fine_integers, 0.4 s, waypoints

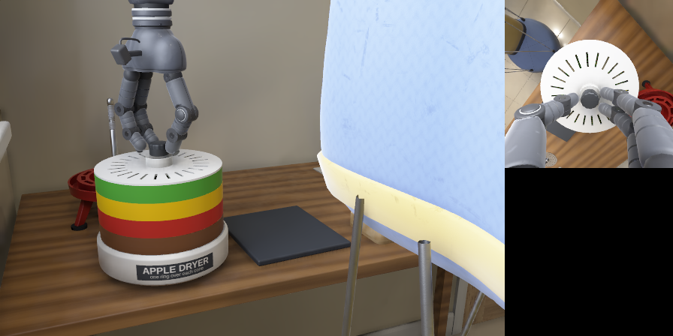R 621 165 218, 1 0 -100, 86 50 1, 35, tips 0 -29 177, 15 28 178, -15 28 178. Base. Camera -141 389 400, 85 -44 -28, -46 -89 0
62072,16488,21819,15613,27177,99,3479,0,-2915,17671,1517,2816,17808,-1517,2812,17798,0,0,0

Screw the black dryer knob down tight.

62130,16469,21874,7305,30523,153,3520,0,-2924,17666,1517,2813,17800,-1517,2794,17800,-10,29,9
